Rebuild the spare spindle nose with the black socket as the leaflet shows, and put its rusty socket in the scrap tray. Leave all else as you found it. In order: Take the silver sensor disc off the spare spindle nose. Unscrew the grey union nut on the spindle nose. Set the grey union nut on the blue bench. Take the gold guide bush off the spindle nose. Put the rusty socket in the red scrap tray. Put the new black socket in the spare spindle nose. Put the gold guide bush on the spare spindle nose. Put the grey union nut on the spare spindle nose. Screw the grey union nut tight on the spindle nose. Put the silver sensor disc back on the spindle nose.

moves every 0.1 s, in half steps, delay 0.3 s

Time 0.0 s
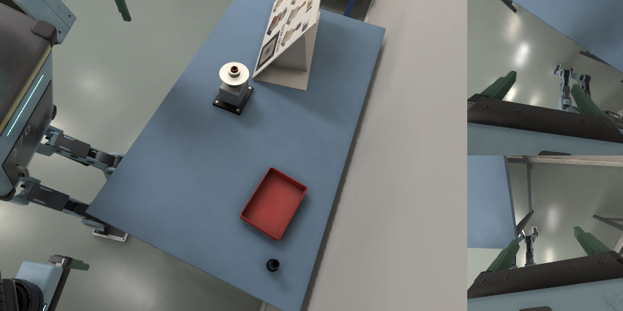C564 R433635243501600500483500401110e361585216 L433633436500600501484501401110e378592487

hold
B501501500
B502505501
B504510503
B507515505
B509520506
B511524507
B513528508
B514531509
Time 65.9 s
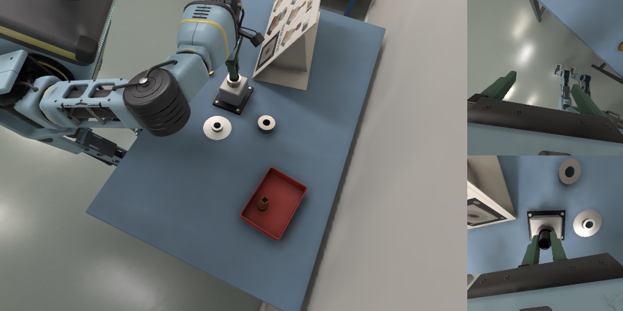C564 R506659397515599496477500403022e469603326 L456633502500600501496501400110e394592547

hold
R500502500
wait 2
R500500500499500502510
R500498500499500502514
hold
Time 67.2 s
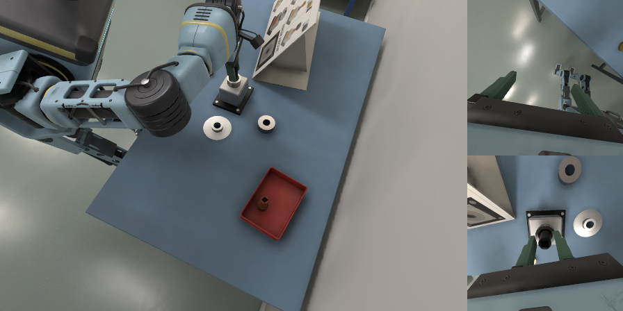C564 R506661397514599496477499403036e469604327 L456633502500600501496501400110e394592547

R496440507502500501523
R483454520501500503500
R472480535501500504500e499482527
R457510553501500509500e505496535
R446532566503500511500e510508546
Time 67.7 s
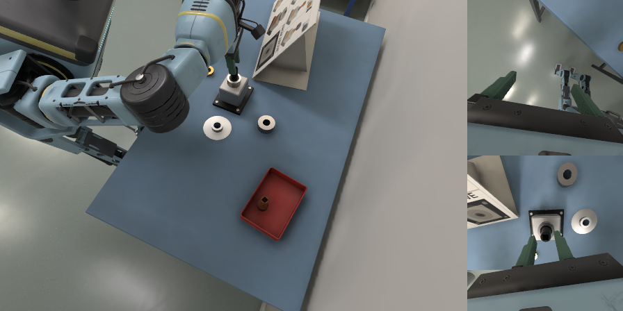C564 R506652397514599497476500403038e468600327 L456633502500600501496501400110e394592547

R440546573503500511500
R441548571503500511500
R448550563503500509500
R458556551502500507500
R472562535503500505500
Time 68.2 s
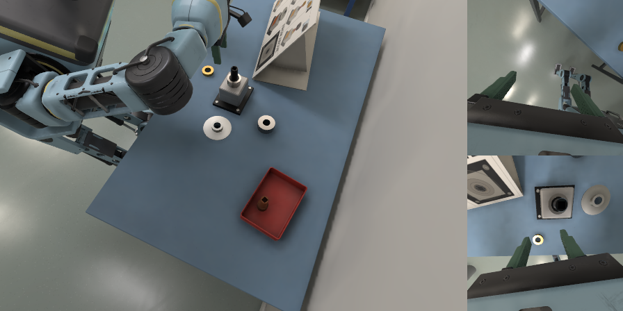C564 R494655412507600498476500403059e470600337 L456633502500600501496501400110e394592547

R482566522
R490568511501500503500e507532511
R496566505e506532506
R500552500e505524504
R500536500
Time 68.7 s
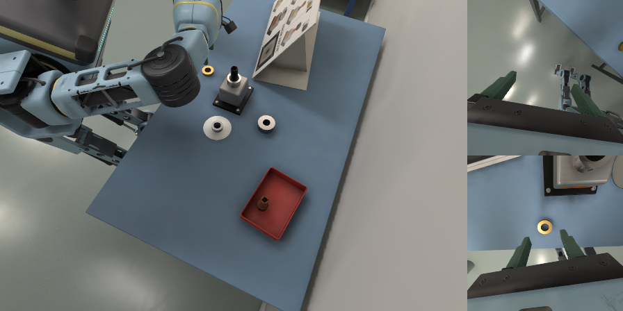C564 R484670424501600500476500403059e473609347 L456633502500600501496501400110e394592547

R500516500
R500506500
hold
hold
R501510498
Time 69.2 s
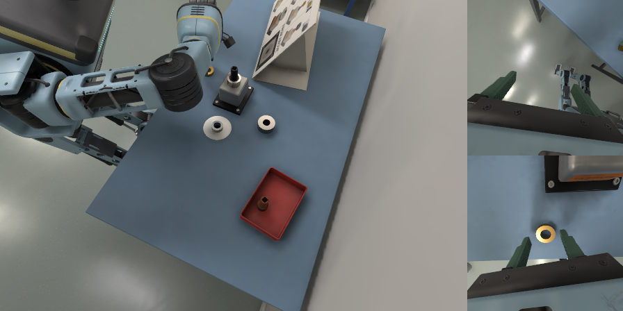C564 R483682424500600500477500403059e474615348 L456633502500600501496501400110e394592547

R501520498
R501524498
R500522500
R500514500
hold
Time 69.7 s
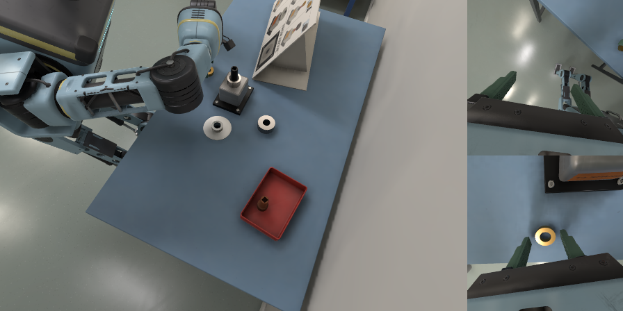C564 R483685424500600500477500403059e474616348 L456633502500600501496501400110e394592547

R500500500
R500500500500500500493
hold
R500500500500500500484
hold
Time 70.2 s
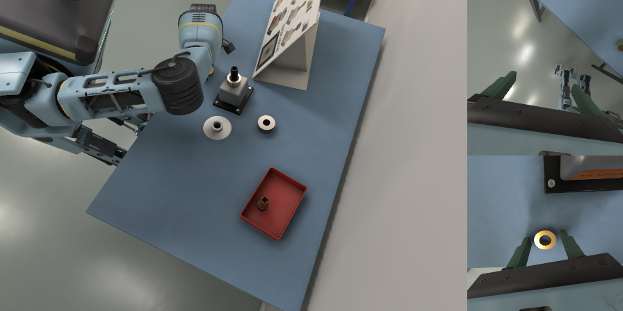C564 R483688424500600500476500403056e474618348 L456633502500600501496501400110e394592547

hold
hold
R500500500500500500492
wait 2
R500488500
R500472500
R500446500
R503426497e492456491
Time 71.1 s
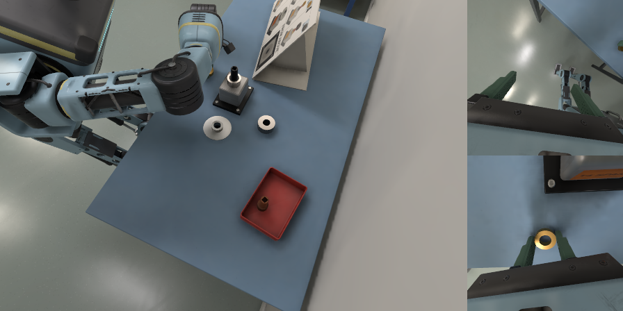C564 R483688424500600500476500403040e474618348 L456633502500600501496501400110e394592547

R513412487
R523410474
R535420457
R546430444
R552438437
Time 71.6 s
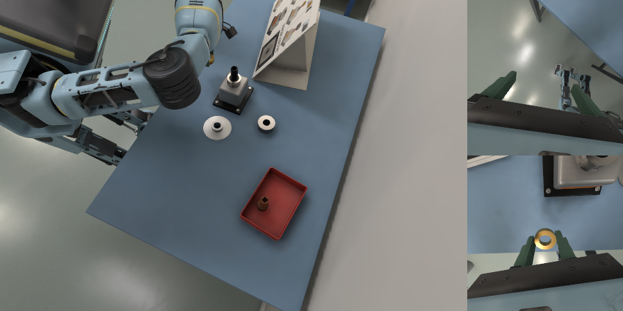C564 R485670422500600500477500403040e473609346 L456633502500600501496501400110e394592547

R555442436e487476456
R553446435e487476462
R549452441
R542474451
R531502464
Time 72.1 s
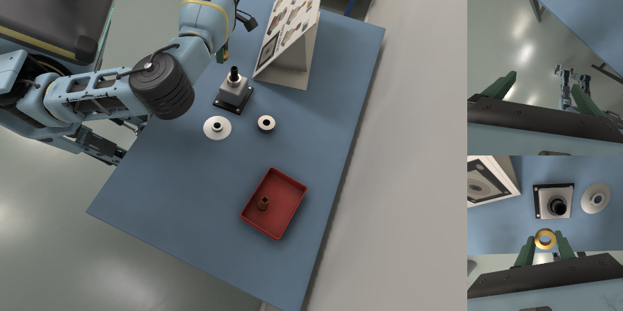C564 R498652407500600500476500403040e471602335 L456633502500600501496501400110e394592547

R517520480
R506524494
R501516498
hold
hold
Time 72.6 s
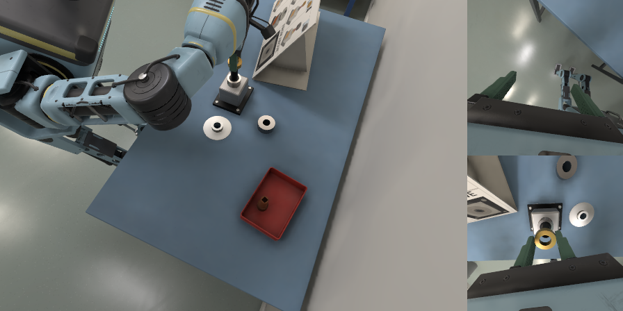C564 R506650397500600500476500403040e469602329 L456633502500600501496501400110e394592547

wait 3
R500504500
R500508500
R500512500
R500512500
R500510500
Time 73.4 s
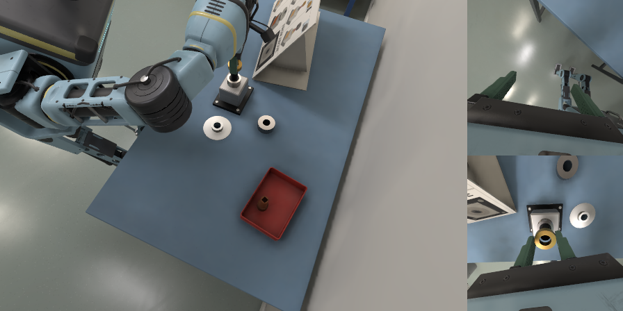C564 R506652397500600500476500403040e470603328 L456633502500600501496501400110e394592547

R500510500
R500512500
R500512500
R500510500
R500510500
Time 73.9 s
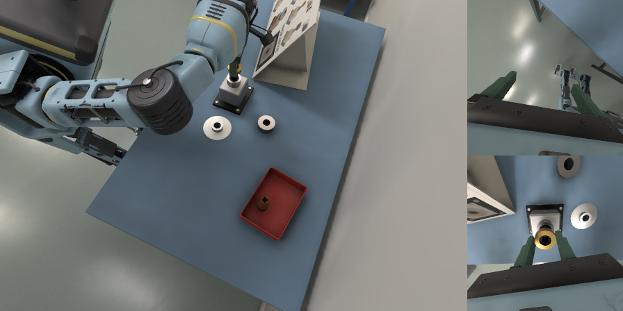C564 R506655397500600500476500403040e470605328 L456633502500600501496501400110e394592547

R500510500
R500512500
R500512500
R500512500
R500510500
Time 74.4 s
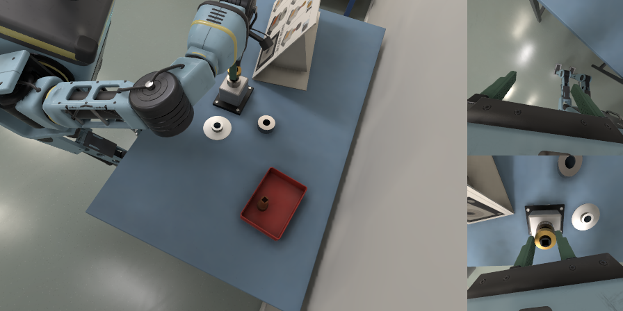C564 R506658397500600500476500403040e470606328 L456633502500600501496501400110e394592547

R500510500e500500500
R500510500e500500500
R500510500
R500510500
R500510500
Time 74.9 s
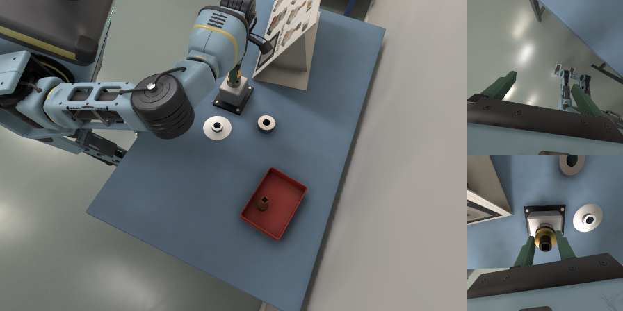C564 R506661397500600500476500403040e471608327 L456633502500600501496501400110e394592547

R500508500
hold
hold
R500502500500500500510
R500498500500500500515
hold
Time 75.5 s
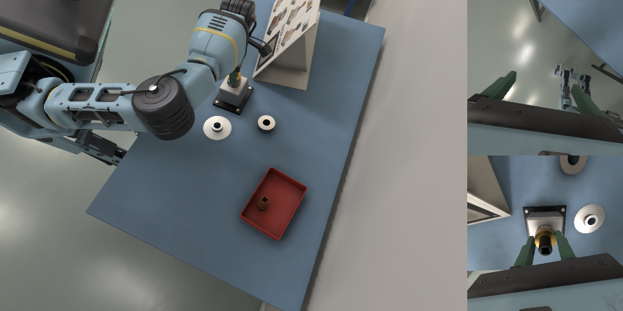C564 R506663397500600500476500403040e471609327 L456633502500600501496501400110e394592547

R500496500
R500486500
R502468501
R503442497500496500500
R507426492500486500517e491464503
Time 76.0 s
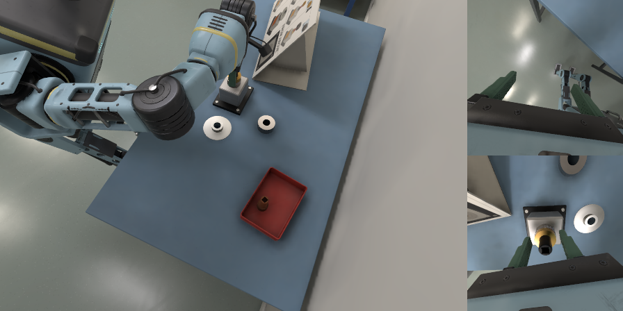C564 R506663397500600500476500403055e471609327 L456633502500600501496501400110e394592547

R520440477500466500500e491476495
R533470465500444500500e496496488
R544502449500426500500e500514481
R551520441500414500500e501524477
R554530440500410500500e503530480
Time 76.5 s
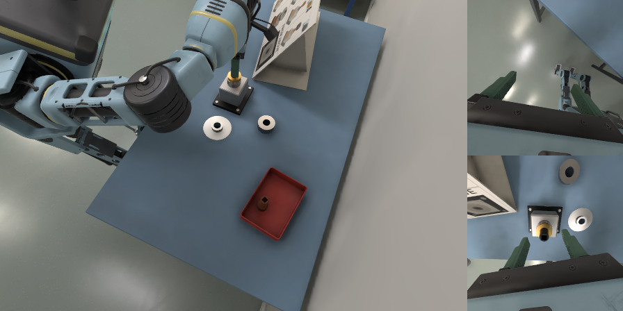C564 R508649394500600500489500401072e469603328 L456633502500600501496501400110e394592547

R554530440501408498500e504530482
R551538441500408500500e501532484
R551544441500410500500e502530488
R544556451501426498500
R530564466501448498500
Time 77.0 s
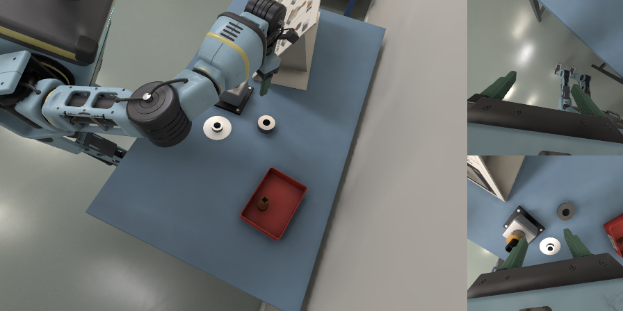C564 R521654379500600500561500421072e470609322 L456633502500600501496501400110e394592547

R516572482498470499500
R507574492498486499500
R503562497
R501544498501498498500
R500524500
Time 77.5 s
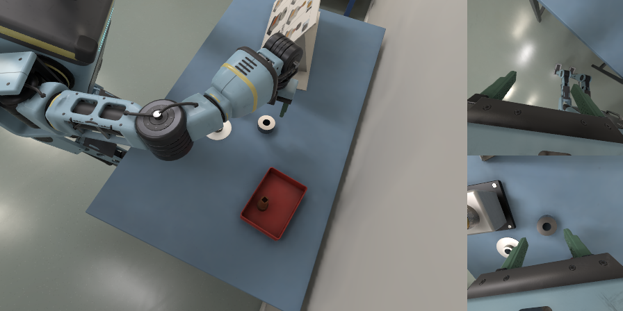C564 R531669368499600500595501467072e471618320 L456633502500600501496501400110e394592547

hold
hold
hold
R500506500
R500516500e500500500
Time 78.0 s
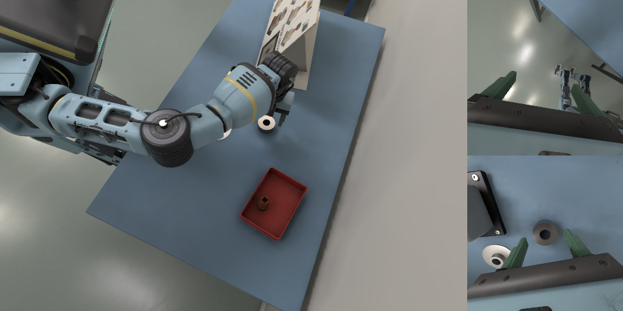C564 R531679368500600500595500470072e471624319 L456633502500600501496501400110e394592547

R500530500
R500536500
R500532500
R500520500
R500510500
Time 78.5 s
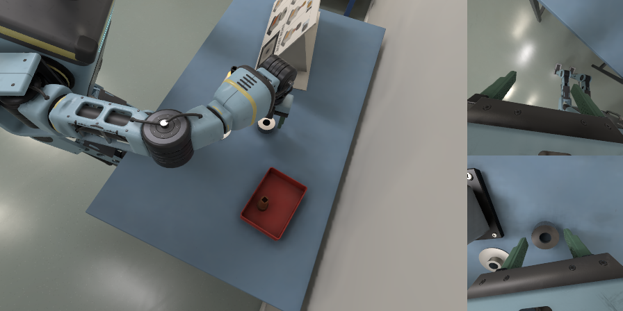C564 R531684368500600500595500470072e471625319 L456633502500600501496501400110e394592547

hold
hold
R500500500500500500492
hold
hold
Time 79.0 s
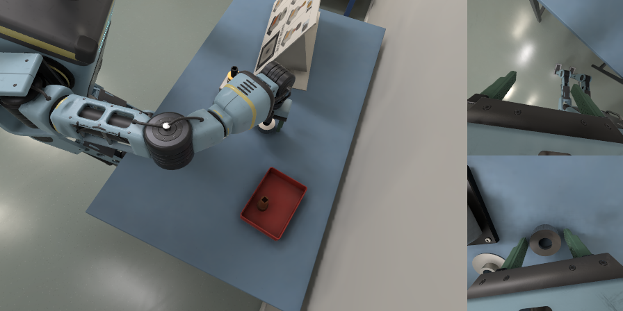C564 R532688368500600500595500470072e471627319 L456633502500600501496501400110e394592547

hold
R500500500500500500484
hold
hold
hold
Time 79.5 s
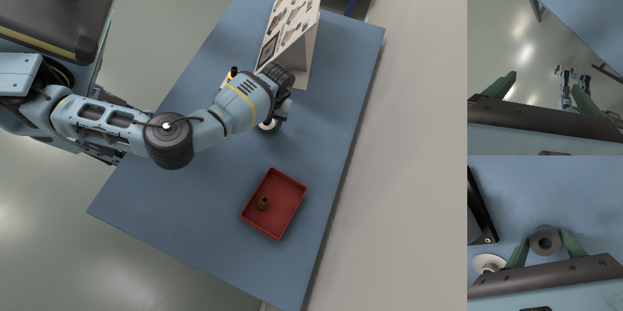C564 R532688368500600500595500470057e471627319 L456633502500600501496501400110e394592547

R500500500500500500492
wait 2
R500484500
R500466500
R499434502500494500500
R496412507500482500500
R485406518500454500500e498450506
R475416530500426500500e497452508
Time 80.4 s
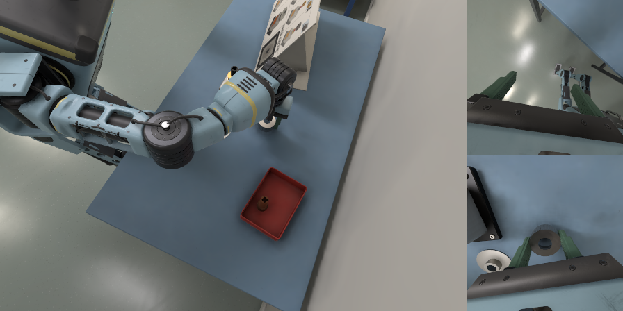C564 R531683368500600500595500470053e471626319 L456633502500600501496501400110e394592547

R470436534500410500500e496466505
R467454535500404500500e500482506
R469466536500404500500e500490506
R469468536500404500500e499488508
R469468536502404501500e501484511
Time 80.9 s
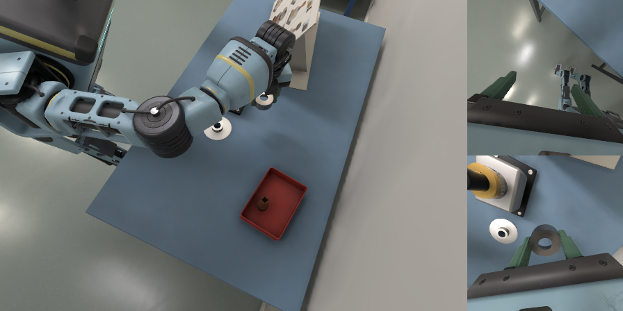C564 R526662374500600500596500528053e470615320 L456633502500600501496501400110e394592547

R467472535502402501500e503490511
R469472536500404500500e500488513
R469472536500404500500
R467470535500404500500
R469468536502404501500
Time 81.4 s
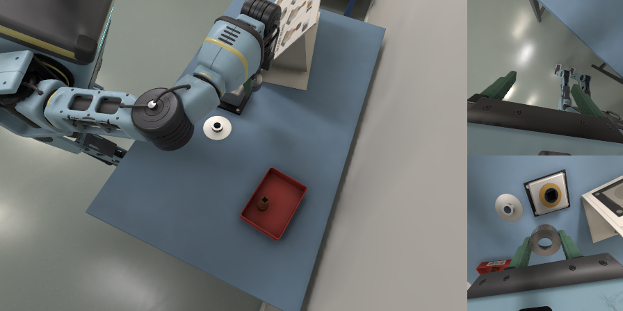C564 R517654384500600500537500593053e470612323 L456633502500600501496501400110e394592547

R470476532500410500500e503492518
R473482529500418500500e501490515
R480494523500434500500e501494511
R484508518502452501500
R490522511502470501500
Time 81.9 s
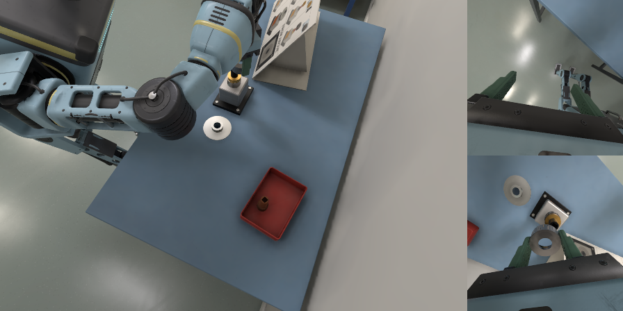C564 R509647393500600500454500589053e471610327 L456633502500600501496501400110e394592547

R496524507500482500500
R497518503
R499506502
R500500500
hold
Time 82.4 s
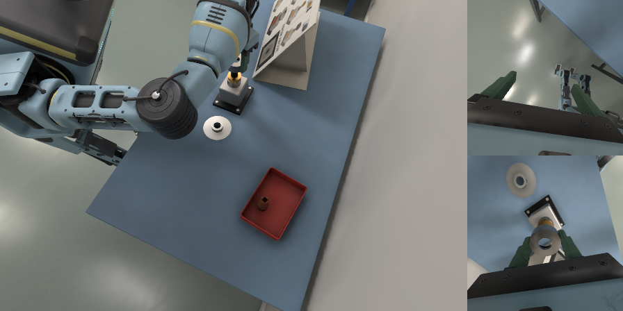C564 R506651397500600500427500568053e472612329 L456633502500600501496501400110e394593547

hold
R499500497
hold
R498504499
R500508500
R500512500
R500510500
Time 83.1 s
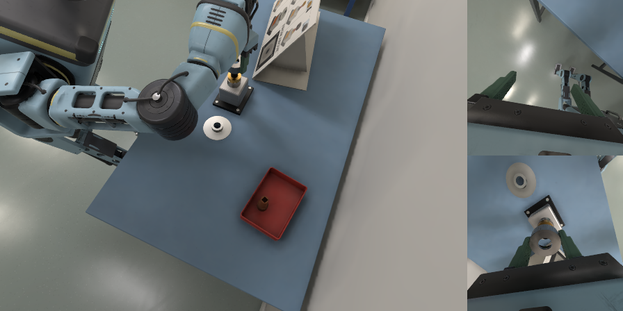C564 R506651396500600500427500568053e472612328 L456633502500600501496501400110e394593547

R500510500
R500510500
R500510500
R500510500
R500510500
